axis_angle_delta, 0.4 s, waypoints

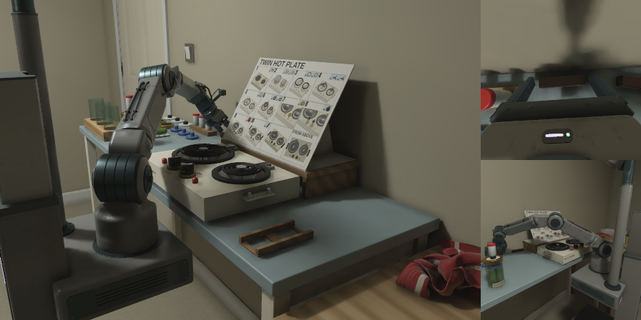R 661 496 31, 64 -1 -77, 0 -100 1, 108. Base. Camera -216 -890 412, 54 79 -29, 83 -56 0

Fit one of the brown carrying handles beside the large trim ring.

position: 0.0 0.0 -0.8; rotation: 0.13 0.66 0.74 0.3
base: 0.0 0.0 0.0
